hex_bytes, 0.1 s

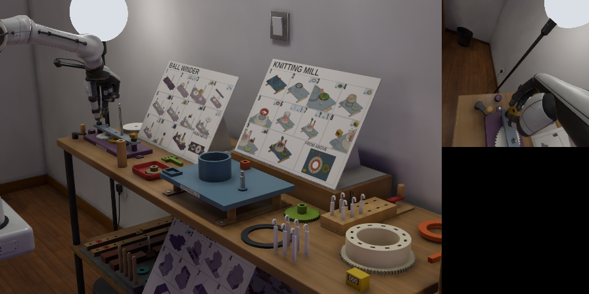R -449 547 2199, 0 100 0, 9 0 100, 18, tips 22 48 175, 33 88 177, 9 87 177, -14 60 80, -31 59 72. Base. Camera 638, -1 30 96, 100 2 0

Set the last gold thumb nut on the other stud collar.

7FA807803800800800F90800800800800800800800800800800800800800800800800800800
